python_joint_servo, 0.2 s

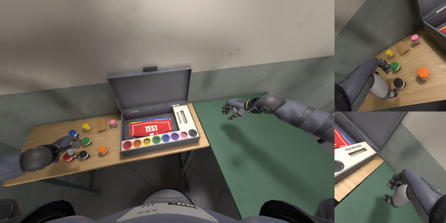R joints 55 73 -72 110 61 -43 23, 511 -318 148, 0 0 -100, 93 36 0, 20, tips 15 29 124, 21 65 125, 4 64 125, -13 65 121, -28 66 109. L joints 50 96 -96 129 12 -47 98, 347 431 90, 0 0 -100, -92 -39 0, 54, tips 15 -13 125, 23 -82 125, 6 -81 126, -10 -40 66, -22 -39 60. Torso joints 811. Base. Head 0 52. Camera 125 0 675, 62 0 -79, 0 -100 0
right.servo_j([0.957, 1.280, -1.263, 1.924, 1.066, -0.752, 0.403])
right.gripper.move(0.020)
right.move_thumb(0.015, 0.029, 0.124)
right.move_index(0.021, 0.065, 0.125)
right.move_middle(0.004, 0.064, 0.125)
right.move_ring(-0.013, 0.065, 0.121)
right.move_little(-0.028, 0.066, 0.109)
left.servo_j([0.867, 1.682, -1.675, 2.253, 0.205, -0.826, 1.708])
left.gripper.move(0.054)
left.move_thumb(0.015, -0.013, 0.125)
left.move_index(0.023, -0.082, 0.125)
left.move_middle(0.006, -0.081, 0.126)
left.move_ring(-0.010, -0.040, 0.066)
left.move_little(-0.022, -0.039, 0.060)
torso.move(0.811)
base.move(0.000, 0.000, 0.000)
head.move(0.000, 0.907)

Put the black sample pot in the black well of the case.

right.gripper.move(0.021)
right.move_middle(0.004, 0.065, 0.125)
left.servo_j([0.856, 1.668, -1.690, 2.230, 0.170, -0.812, 1.736])
left.move_little(-0.021, -0.039, 0.060)
head.move(-0.003, 0.907)
